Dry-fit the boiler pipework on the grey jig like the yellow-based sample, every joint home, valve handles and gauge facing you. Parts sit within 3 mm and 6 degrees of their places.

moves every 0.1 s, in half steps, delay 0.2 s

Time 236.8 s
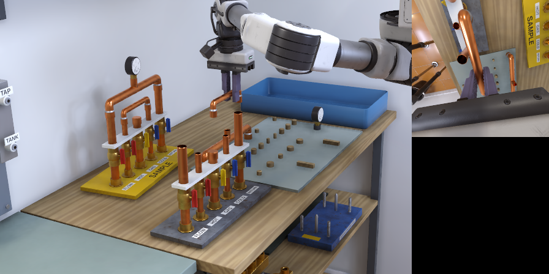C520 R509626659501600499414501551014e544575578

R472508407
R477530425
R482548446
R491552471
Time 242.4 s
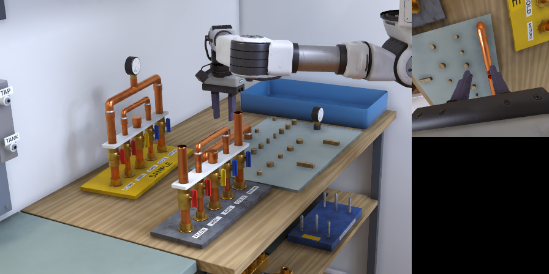C520 R507660716501600498414502551038e521592631

R499524508
hold
R500500500
hold
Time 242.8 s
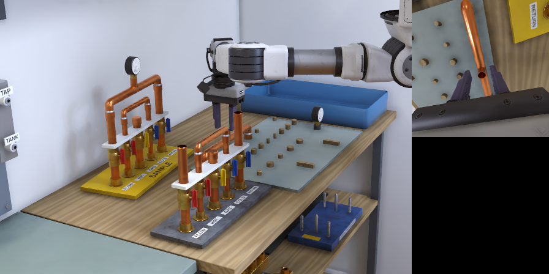C520 R507667722500600498414501551038e521595635

R500504500
R500526500
R501548502
R501554502
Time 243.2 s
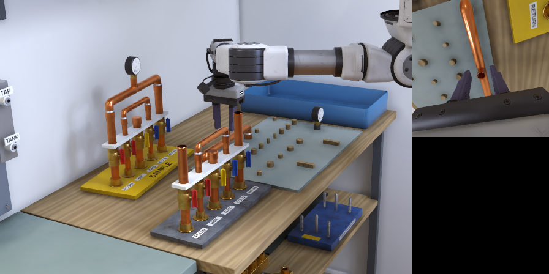C520 R507669722500600498414501551038e521597635

R500548500
R499538498
R499528498
hold
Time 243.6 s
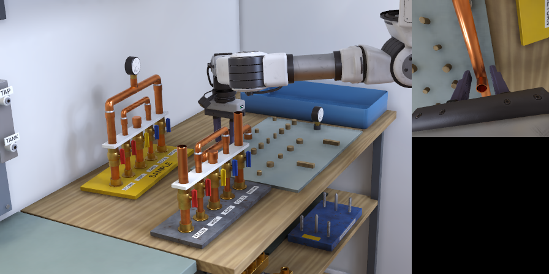C520 R507680722500600498414501551038e521602636

R501504502
R500500500
R500500500500500500462
hold
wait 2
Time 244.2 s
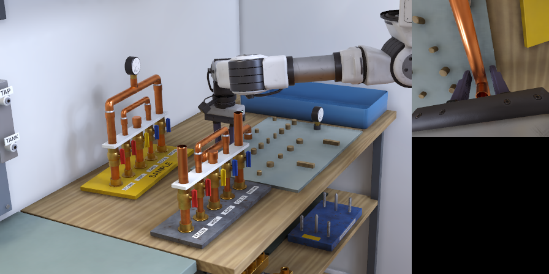C520 R507682722500600498414501551038e521603636

hold
hold
R500490500
R500470500
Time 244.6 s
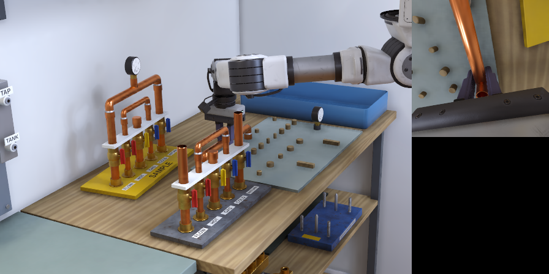C520 R507682722500600498414501551021e521603636

R499454490
R498450473
R495448449
R492444427e505472421
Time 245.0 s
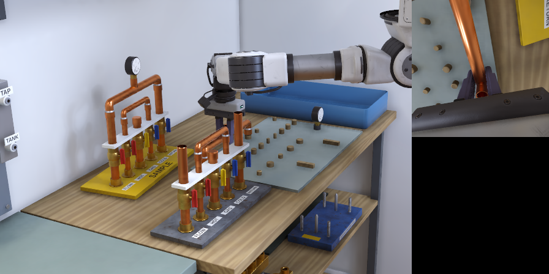C520 R507675720500600498414501551021e521598633

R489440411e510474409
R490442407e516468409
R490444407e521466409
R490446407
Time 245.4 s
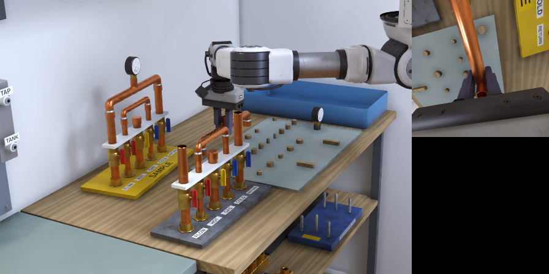C520 R505663704500600499414501551021e523592615

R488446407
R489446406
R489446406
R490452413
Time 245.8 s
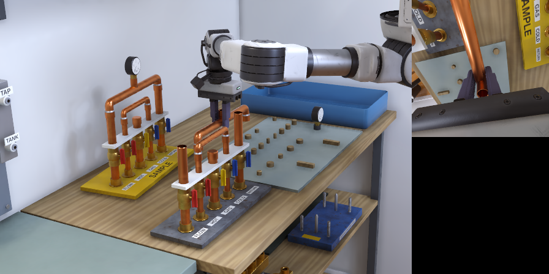C520 R503650682500600499414501551000e530585597

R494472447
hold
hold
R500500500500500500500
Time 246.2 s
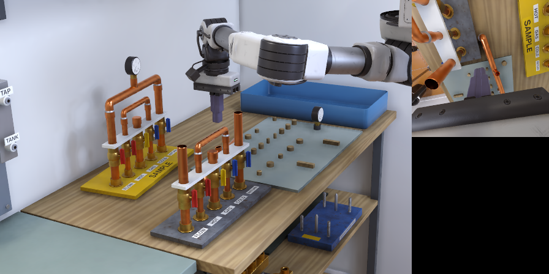C520 R502643670500600499414501551000e536582587

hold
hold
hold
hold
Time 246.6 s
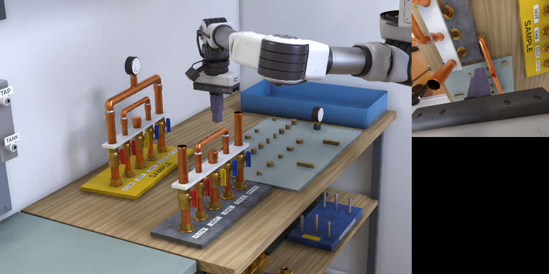C520 R502643670500600499414501551000e536582587

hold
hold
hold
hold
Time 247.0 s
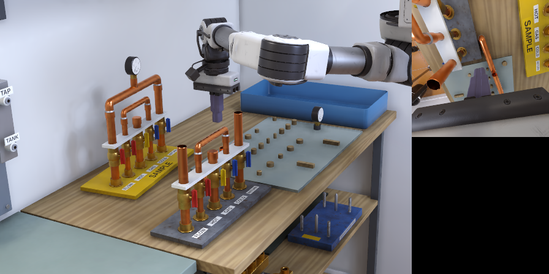C520 R502643670500600499414501551000e536582587

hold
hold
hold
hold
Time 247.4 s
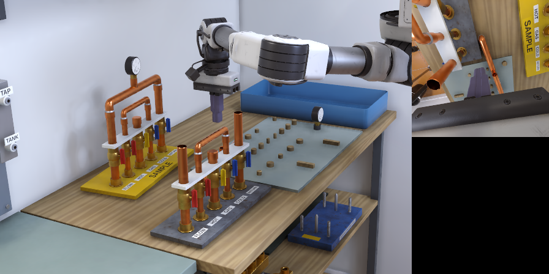C520 R502643670500600499414501551000e536582587

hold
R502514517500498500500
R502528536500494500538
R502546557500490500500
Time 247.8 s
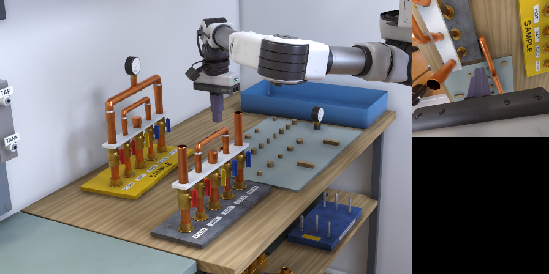C520 R502643670500600499414501551000e535582588

R504562568500486500500
R505576560500486500500
R503582540500486500500
R502570520500490500500
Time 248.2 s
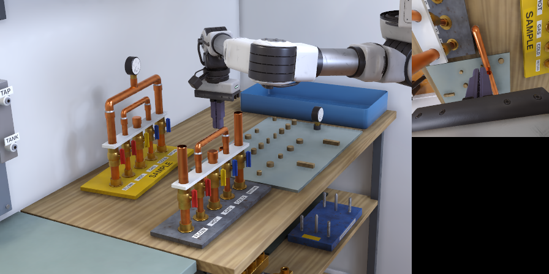C520 R503657684501600498410501543023e529588599

R500548506
R500524500501498502500
hold
R500500500
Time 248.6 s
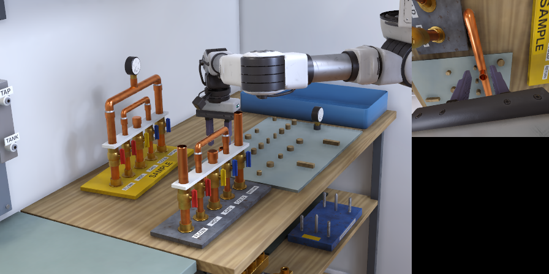C520 R503668686501600498408501538038e527594602

hold
hold
hold
R500524500
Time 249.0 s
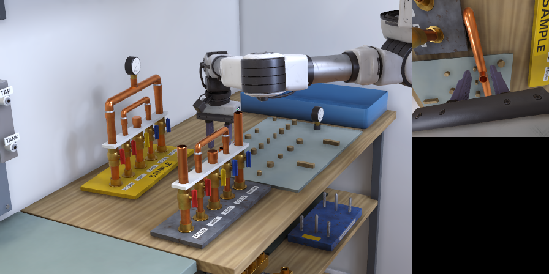C520 R503668686500600499407501538038e527594602

R498550501
R500556503
R500548500
R502538499
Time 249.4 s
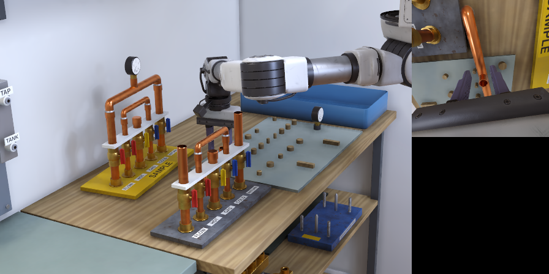C520 R503676687500600499408501538038e527598603

R502528499
R500514500
hold
hold
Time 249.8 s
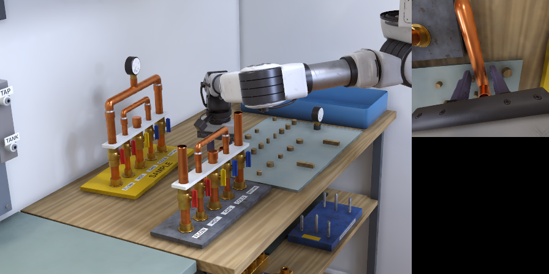C520 R503682686500600499407501538038e527601603

R500500500500500500462
hold
hold
hold
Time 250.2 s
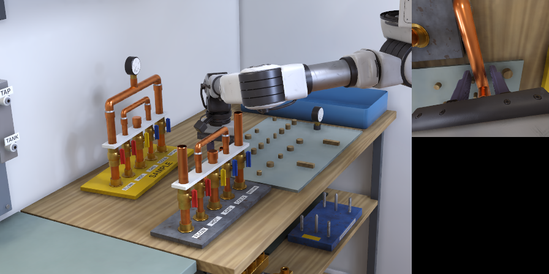C520 R503682686500600499407501538038e527601603

hold
hold
R500496500
R500480500
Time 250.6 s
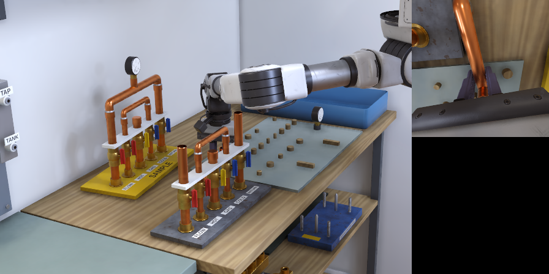C520 R503682686500600499407501538021e527601603

R500458500
R500434497
R499418496500502500500
R499404490500504500500e508456485
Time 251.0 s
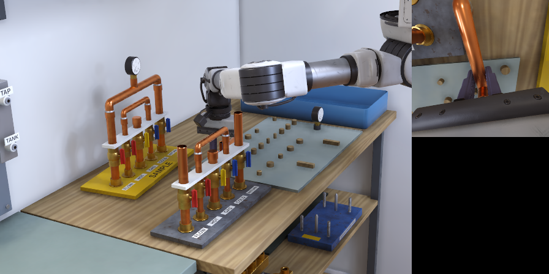C520 R503674686500600498407501538021e527596602

R498396480499504498500e511456479
R495396467499504498500e518454469
R494402454500506500500e524450463
R493414440498506501500
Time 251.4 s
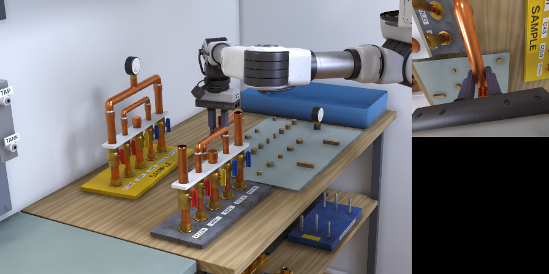C520 R502650681500600498409501541021e529586598

R492422427497504500500
R490434416499504498500
R488446407500506500500
R487458400498506501500
